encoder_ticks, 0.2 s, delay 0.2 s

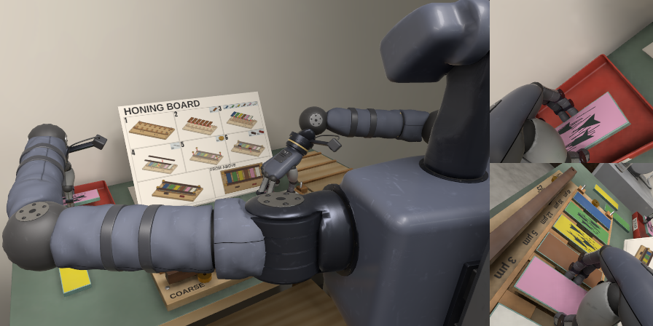R joints 92 13 -89 90 113 -60 -37, 441 110 35, 0 0 -100, -31 95 0, 45, tips 14 17 124, 23 76 125, 6 76 125, -10 43 56, -22 42 51. L joints 78 80 -71 71 79 -60 10, 550 638 38, 0 1 -100, -95 -31 0, 45, tips 15 -17 124, 24 -77 125, 6 -77 125, -10 -43 56, -22 -41 51. Torso joints 577. Base. Camera -305 355 496, 89 -19 -41, -20 -98 1
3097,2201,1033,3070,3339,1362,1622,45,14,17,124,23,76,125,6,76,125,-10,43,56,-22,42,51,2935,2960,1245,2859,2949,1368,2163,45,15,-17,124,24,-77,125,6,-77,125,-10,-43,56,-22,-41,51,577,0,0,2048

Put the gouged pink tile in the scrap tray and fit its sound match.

3081,2208,1022,3088,3313,1388,1630,30,15,37,120,23,66,124,6,66,123,-11,43,56,-21,41,52,2897,2958,1232,2856,2946,1412,2169,30,17,-38,120,23,-66,123,6,-67,123,-10,-43,56,-21,-41,51,577,0,0,2048
